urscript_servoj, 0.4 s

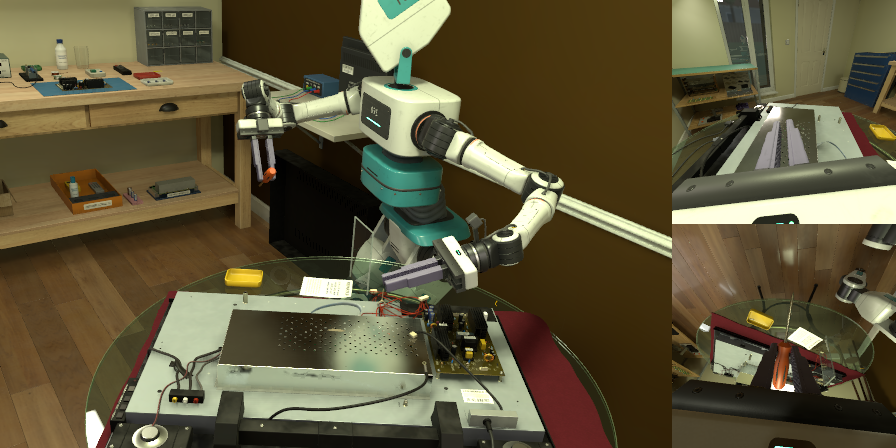R joints 70 22 -52 93 -93 89 153, 481 21 249, 0 57 -82, -100 -1 0, 26. L joints 110 121 -111 83 -26 45 -75, 392 671 252, 95 -14 -26, -12 -99 11, 11. Torso joints 304. Base. Camera 923 1664 888, -34 -84 -42, -94 35 6
servoj([1.2179, 0.3830, -0.9006, 1.6174, -1.6175, 1.5538, 2.6698]) # right
rq_move(204) # right
servoj([1.9211, 2.1170, -1.9438, 1.4436, -0.4560, 0.7871, -1.3134]) # left
rq_move(233) # left
set_torso([0.304])
set_base([0.000, 0.000, 0.0000])

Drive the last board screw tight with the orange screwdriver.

servoj([1.2175, 0.3834, -0.8999, 1.6172, -1.6166, 1.5534, 2.6690]) # right
rq_move(255) # right
servoj([1.8666, 1.9344, -1.9575, 1.4897, -0.4409, 0.7854, -1.2339]) # left
rq_move(225) # left
set_base([0.000, 0.000, -0.0001])
